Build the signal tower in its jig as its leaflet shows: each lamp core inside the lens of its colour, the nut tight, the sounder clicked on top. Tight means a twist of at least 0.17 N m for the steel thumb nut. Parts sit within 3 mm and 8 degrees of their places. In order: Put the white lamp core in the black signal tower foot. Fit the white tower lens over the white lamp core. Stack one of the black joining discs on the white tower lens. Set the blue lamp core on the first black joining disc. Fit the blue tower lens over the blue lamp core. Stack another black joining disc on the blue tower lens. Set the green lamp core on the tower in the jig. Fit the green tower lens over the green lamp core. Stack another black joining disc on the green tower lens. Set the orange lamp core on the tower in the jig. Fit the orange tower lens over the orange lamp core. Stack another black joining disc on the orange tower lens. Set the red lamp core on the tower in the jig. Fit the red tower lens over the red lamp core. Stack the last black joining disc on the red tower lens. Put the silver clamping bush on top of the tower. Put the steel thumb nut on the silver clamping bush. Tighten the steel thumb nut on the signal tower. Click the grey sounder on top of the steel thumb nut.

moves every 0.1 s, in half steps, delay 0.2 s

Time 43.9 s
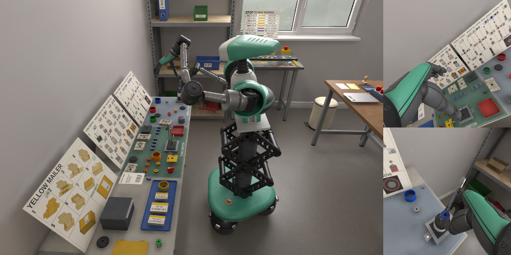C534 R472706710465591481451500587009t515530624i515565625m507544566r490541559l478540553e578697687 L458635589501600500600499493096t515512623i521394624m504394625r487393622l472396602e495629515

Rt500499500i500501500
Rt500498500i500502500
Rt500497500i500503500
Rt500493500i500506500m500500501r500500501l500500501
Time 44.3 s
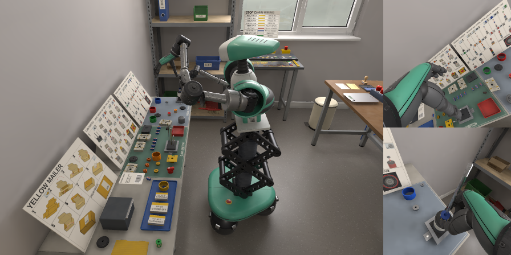C534 R472709710465591481451500587012t515529625i515566625m507544566r490541559l478540553e579698686 L458635589501600500600499493096t515512623i521394624m504394625r487393622l472396602e495629515

Rt500492500i500506500m500499503r500500502l500500502
Ri500504500m500500506l500500503
Rm500500506r500500502l500500503
Rr500500502
R515496508m499500503l500500502
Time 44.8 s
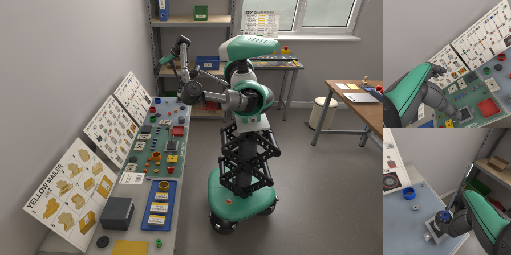C534 R472709710465592481451500587021t515522625i515572626m507544568r490541560l478540555e579698686 L458635589501600500600499493096t515512623i521394624m504394625r487393622l472396602e495629515

R540488522r500500502
R563480536e546494494
R576472540r499500502
R567460527i500501500r500499503l501499502
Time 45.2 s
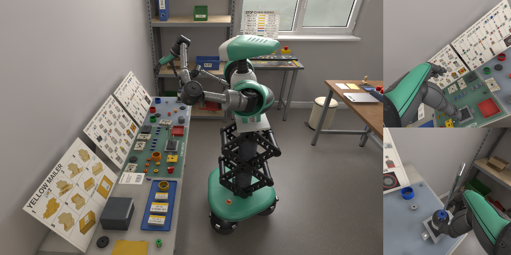C534 R475708712465592481451499587023t515520625i515573626m506544574r490541563l478540558e582698685 L458635589501600500600499493096t515512623i521394624m504394625r487393622l472396602e495629515

R546448497r500500502l501499501
R513432460499502498500t501498500i500502500r500499501
R485418425
R467408404t500498500
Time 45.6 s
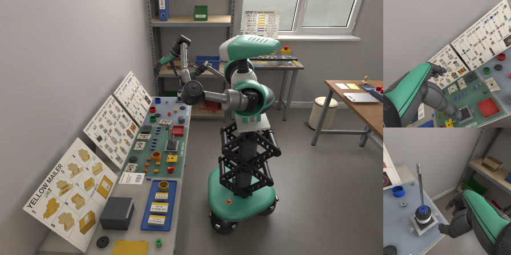C534 R488701717464591481451499587024t515520625i515574626m506544574r490541566l479540559e590698683 L459635589501600500600499493096t515512623i521394624m504394625r487393622l472396602e495629514

R461404396500502500500i500501500e430448558
R454406396t500498500i500502500
R444412398500502500500
R438428417500502500500t500497500i500503500e417384562
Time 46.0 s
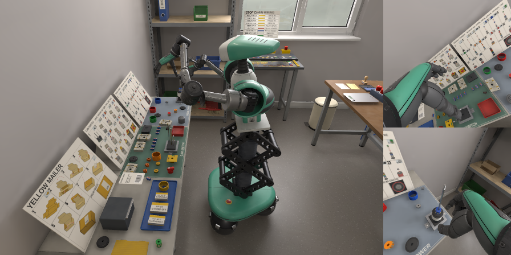C534 R483684700464591481453499588027t515518625i515575626m506544574r490540566l479539559e581692691 L458635589501600500600499493096t515512623i521394624m504394625r487393622l472396602e495629514

R436454445e437384548
R437474464499502498500
R437482473498502501500i499500500e438446506
R418492479498504501500t500498500i500502500e414496481
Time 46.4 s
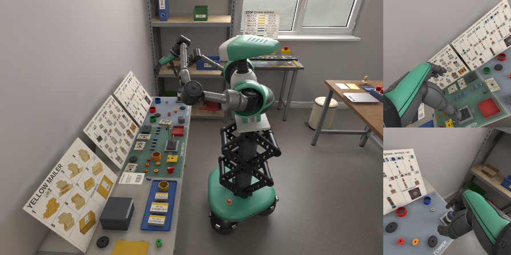C534 R472670683464592482454499589031t515516625i515578626m506544574r490540566l479539559e565671703 L458635589501600500600499493096t515512623i521394624m504394625r487393622l472396602e495629515

R388508483t500500499i499500500
R377538497501502502500t500497500i500503500
R392572521501504502500t500499500i500500499
R419598548t500496500i500503500
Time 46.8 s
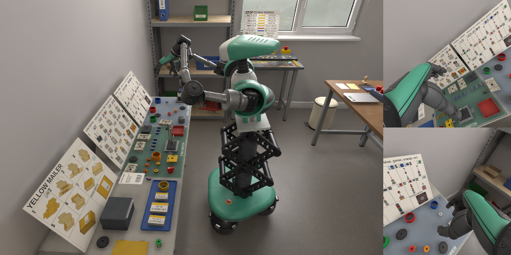C534 R459669679465592482456501590032t515514625i515579626m506544574r490540566l479539559e549667701 L459635589501600500600499493096t515512623i521394624m504394625r487393622l472396602e495629514

R444612562501504502500t500499500i500501500
R459620570t500497500i500504500e517524498
R464622570502504504500t500499500i500501500e513522495
R462620571t500497500i500503500e504524489
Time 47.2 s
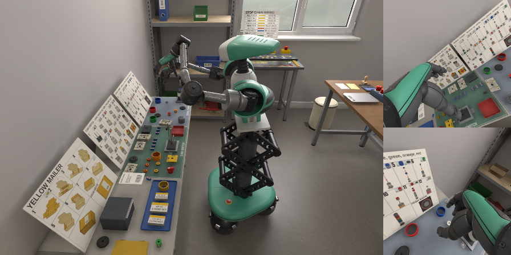C534 R439683684465592482457501590036t515512624i515581625m506544574r490540566l479539559e542674695 L458635589501600500600499493096t515512623i521394624m504394625r487393622l472396602e495629514

R461620569503504501500t500499500i500500501e491526482
R469612558t500497500i500502500e487526479
R479594542
R489562523501502502500
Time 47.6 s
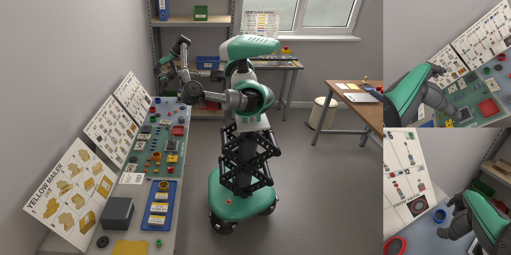C534 R430710699464592483459501591040t515509624i515584626m506544574r490540566l479539559e542679693 L458635589501600500600499493096t515512623i521394624m504394625r487393622l472396602e495629514

R498530510
hold
hold
hold
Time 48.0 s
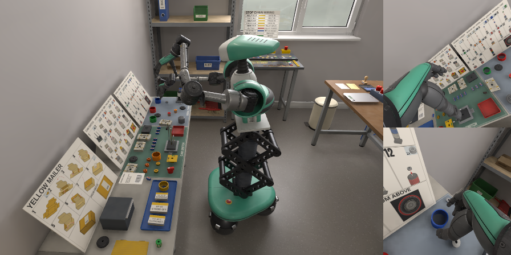C534 R427724705464592483460501592042t515508624i515585625m506544574r490540566l479539559e540682690 L458635589501600500600499493096t515512623i521394624m504394625r487393622l472396602e495629514

R489516496
R481530494t500503500i500497500
R482538491t500508500i500492500
R492534497t500512500i500489500
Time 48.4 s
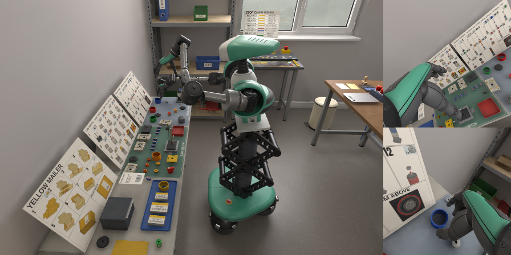C534 R427724705463592484460500592042t515508624i515586625m506544574r490540566l479539559e540682689 L458635589501600500600499493096t515512623i521394624m504394625r487393622l472396602e495629514

R499522498t500504500i500496500m500500499r500500499
Rt500499500i500499500m501500500r500500501
Rt500500499i500497500r500501500
R500500500t501504499i501493499m500500498r500501498l500500498
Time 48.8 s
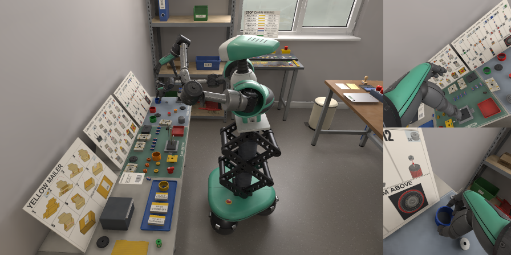C534 R424731704464592484460500592030t515516625i515577625m506544574r490540566l479539559e537684686 L458635589501600500600499493096t515512623i521394624m504394625r487393622l472396602e495629514

Rt501505499i501493499m500500497r500500497
Rt500506500i500494499m500500497r500500497l501500497
Rm500500497r500500497
R500490500i500495500m500500497r500500497l500501498
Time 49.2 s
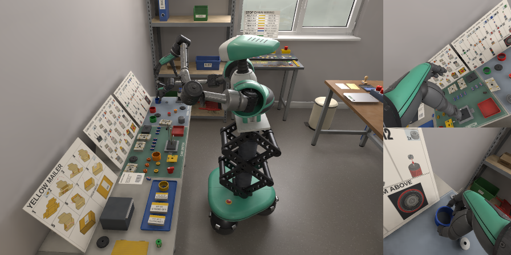C534 R424732704463592484460500592029t515515624i515575625m506544572r490541564l479539558e537685686 L458635589501600500600499493096t515512623i521394624m504394625r487393622l472396602e495629514

R500478500m500500497l500501498
R504454500m500500497r500501498
R512424501
R527398504
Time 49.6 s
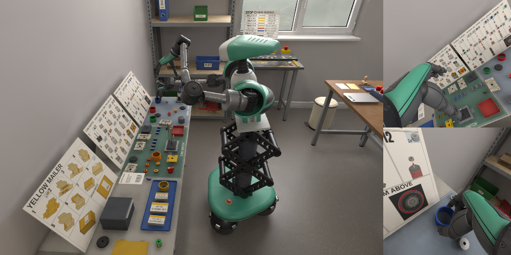C534 R424730704463592484460500592029t515516624i515575625m506544569r490540561l479540555e537684686 L458635589501600500600499493096t515512623i521394624m504394625r487393622l472396602e495629514

R548384507e540458547
R563378509500500500500e551450553
R570376510e553446552
R570376510e549446545
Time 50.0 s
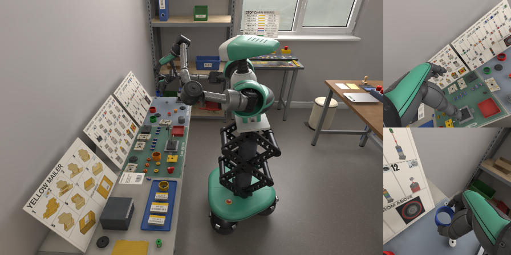C534 R429712705463592484460500592029t515516624i515575626m506544567r490541560l479540554e542679693 L458635589501600500600499493096t515512623i521394624m504394625r487393622l472396602e495629514

R572378509e548442538
R572378509e548436534
R576380509
R572402509
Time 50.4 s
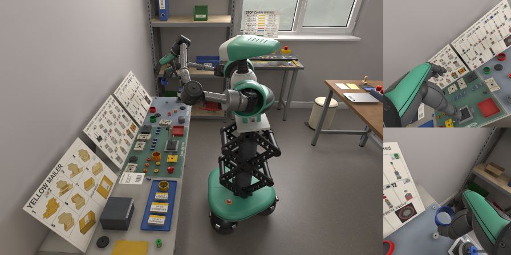C534 R443687707462591485460499592029t515516624i515575626m506544567r490541560l479540554e552668702 L458635589501600500600499493096t515512623i521394624m504394625r487393622l472396602e495629514

R560436508
R544466503499498498500e557410516
R539476503e563390509
R547478508e572382497
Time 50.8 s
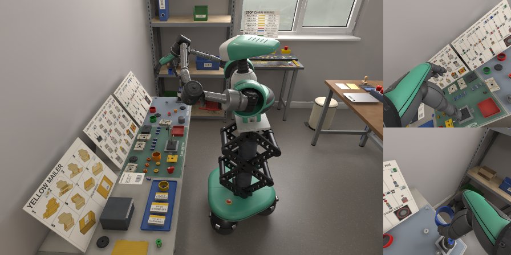C534 R455669708463592485460499592029t515516624i515575626m506544567r490541560l479540554e564654707 L458635589501600500600499493096t515512623i521394624m504394625r487393622l472396602e495629514

R563486509e583382483
R570492510
R548498507
R520500504
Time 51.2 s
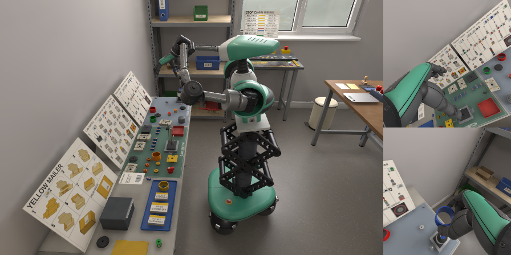C534 R465665708463592485459499591029t515516624i515575626m506544567r490541560l479540554e578632707 L458635589501600500600499493096t515512623i521394624m504394625r487393622l472396602e495629514

hold
hold
R498504501
R500524500
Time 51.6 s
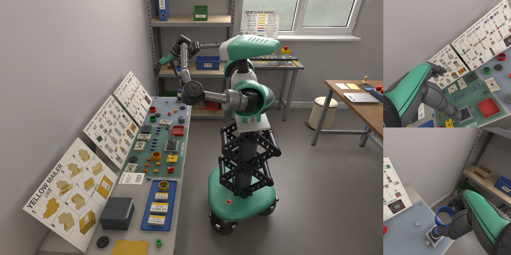C534 R472665709464592484459500591029t515516624i515575626m506544567r490541560l479540554e585624704 L458635589501600500600499493096t515512623i521394624m504394625r487393622l472396602e495629514

R501552502
R498582501
R498600501
R499608498
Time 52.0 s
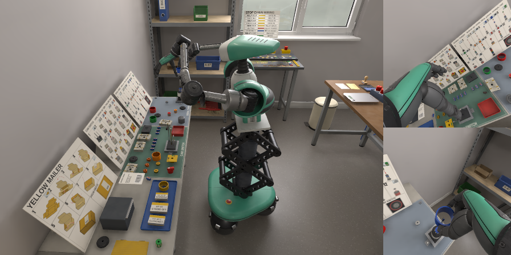C534 R472668709464592484459500591029t515516624i515575626m506544567r490541560l479540554e585625704 L458635589501600500600499493096t515512623i521394624m504394625r487393622l472396602e495629514

R502606499
R502604499
R500598500
R500580500
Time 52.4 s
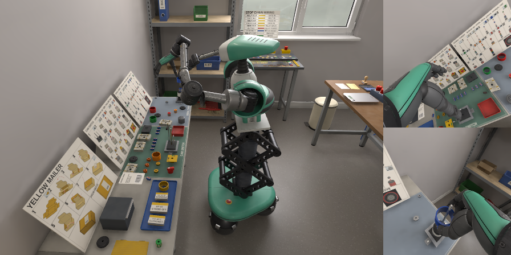C534 R471691709464592484459500591029t515516624i515575626m506544567r490541560l479540554e582628706 L458635589501600500600499493096t515512623i521394624m504394625r487393622l472396602e495629514

R500558500t500504499i501496499l500500499
R502532499t500501500i500498500l500500499
R503516501t500499500i500501500l500500501
Rt500499500i500502500l500500501
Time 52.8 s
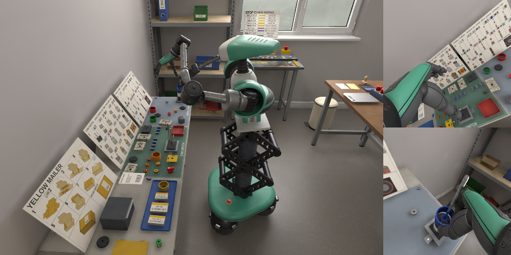C534 R471706709464592483459501591029t515516624i515575626m506544567r490541560l479541554e578634707 L458635589501600500600499493096t515512623i521394624m504394625r487393622l472396602e495629514

R500502500t500498500i500502500
Rt500497500i500503500
Rt500495500i500507500m500500501r500500501
R500498500t500494500i500508500m500500504r500500502l501499502
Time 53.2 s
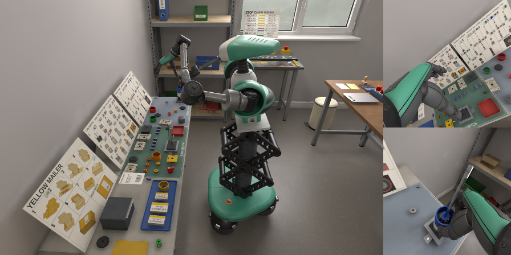C534 R472710709464592484459500591032t515514624i515577625m506544567r490541560l478540554e578634707 L458635589501600500600499493096t515512623i521394624m504394625r487393622l472396602e495629514

Rm500500506r500500503l501498503
Rr500500503l500499504
R514494506m500500504l500500502
R539488516r500500502l500500502
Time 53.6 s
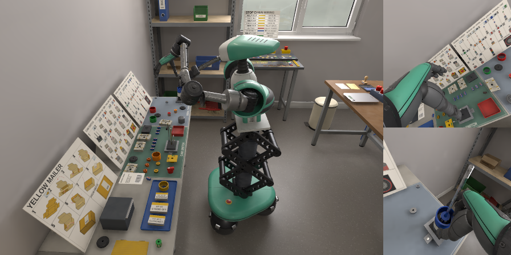C534 R471710709464592484459500591041t514508624i515585626m506544570r490541562l479539556e578635707 L458635589501600500600499493096t515512623i521394624m504394625r487393622l472396602e495629514

R559480519498502501500
R567472513t500501500r500500502
R555464488500502500500r500499501
R526456453500504500500r500499501
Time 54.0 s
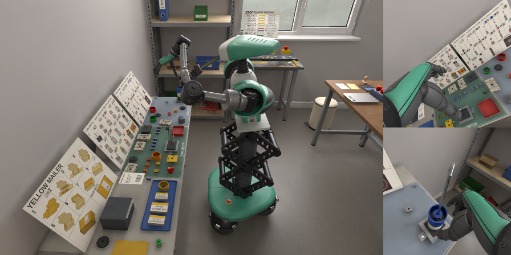C534 R478708712464592483460500591043t515507624i515586626m506544574r490541564l479539559e582627705 L458635589501600500600499493096t515512623i521394624m504394625r487393622l472396602e495629514

R494456418500506500500
R471460394499506498500
R453474385499506498500
R439492388499508498500
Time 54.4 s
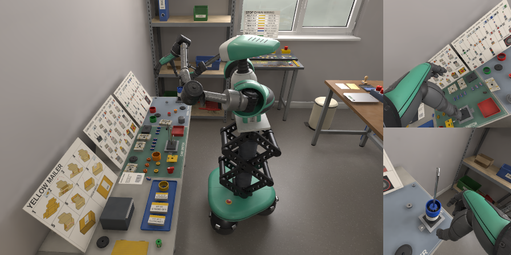C534 R484700704462591485462500593042t515508624i515586626m506544574r490540566l479539559e587620702 L458635589501600500600499493096t515512623i521394624m504394625r487393622l472396602e495629514

R426512398500508500500
R419530411500508500500
R415542420500508500500e381676468
R410552420500508500500e383644445
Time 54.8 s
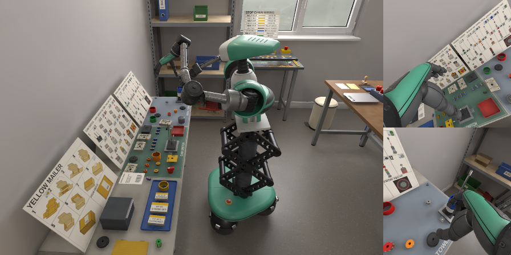C534 R473697683462592487467500594042t515508624i515586626m506544574r490540566l479539559e572642708 L458635589501600500600499493096t515512623i521394624m504394625r487393622l472396602e495629514

R408554419501508502500
R407560417501508502500
R406558420503508501500
R407558422503506501500
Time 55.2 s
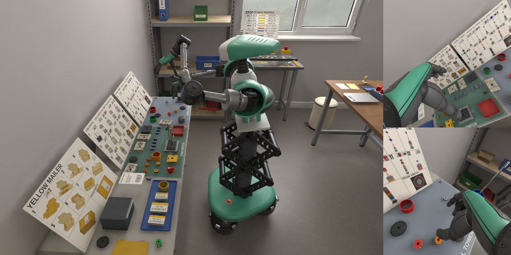C534 R455706667462592488473501596042t515508624i515586626m506544574r490540566l479539559e549672699 L458635589501600500600499493096t515512623i521394624m504394625r487393622l472396602e495629514

R416556431501506502500
R441554449e448520437
R464548469501504502500
R485530488
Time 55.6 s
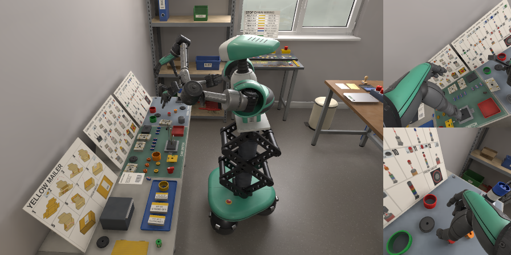C534 R437718652462592491478501597042t515508624i515586626m506544574r490540566l479539559e531684681 L458635589501600500600499493096t515512623i521394624m504394625r487393622l472396602e495629514

hold
hold
R490522498
R482544496
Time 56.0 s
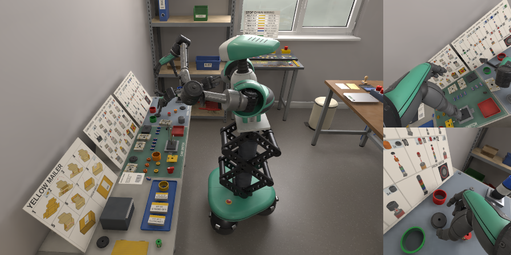C534 R432724648461592492480500598042t515508624i515586626m506544574r490540566l479539559e527686675 L458635589501600500600499493096t515512623i521394624m504394625r487393622l472396602e495629514

R485556496
R493546499
R500528500
hold
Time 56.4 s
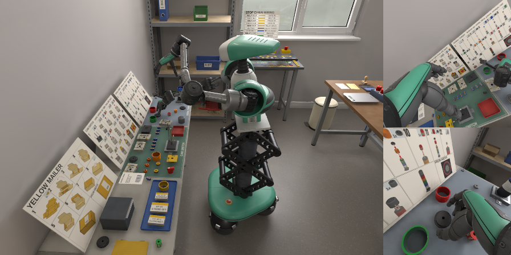C534 R430731648461592491479500598042t515508624i515586626m506544574r490540566l479539559e526688672 L458635589501600500600499493096t515512623i521394624m504394625r487393622l472396602e495629514

hold
R500502500
Rt499499500
Rt499505500i500495500
Rt499511500i500490500
Ri500489500
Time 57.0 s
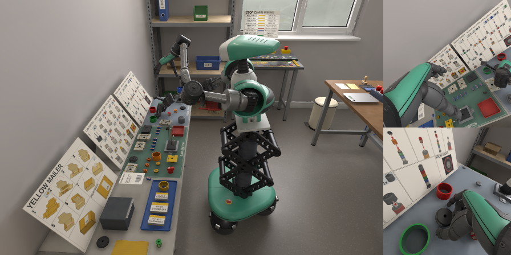C534 R429735648461591491480501598042t515508624i515586626m506544574r490540566l479539559e526689672 L458635589501600500600499493096t515512623i521394624m504394625r487393622l472396602e495629514

Rt500504500i501497500m500500499r500500499l500500499
Rt500504500i501498500m500500497r500500498l500501498
Rt500504500i501497500r500500497
Rm500500497l501501498
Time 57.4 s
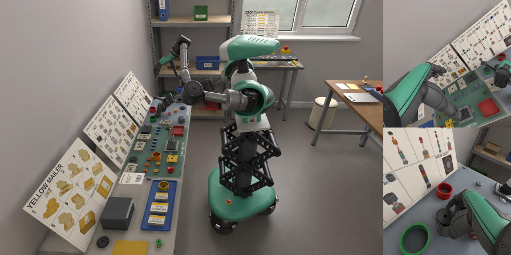C534 R429735648461591491479501598031t516515624i515577626m506544574r490540566l479539559e526689672 L458635589501600500600499493096t515512623i521394624m504394625r487393622l472396602e495629514

Rt499505499m500500498r500501498l501500498
Ri500497499m500500498
Rr500501499l500500499
hold
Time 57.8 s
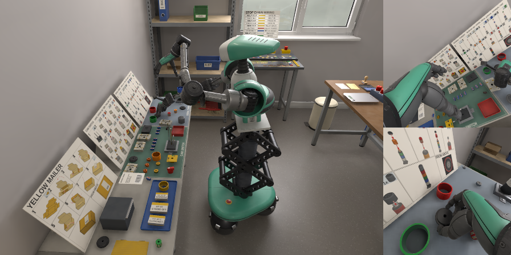C534 R430735648461591491479501598031t516515625i516577626m506544570r490540563l479540557e526689672 L458635589501600500600499493096t515512623i521394624m504394625r487393622l472396602e495629514

R500500500
R500488500
R501470502
R505438511500498500500e498478523
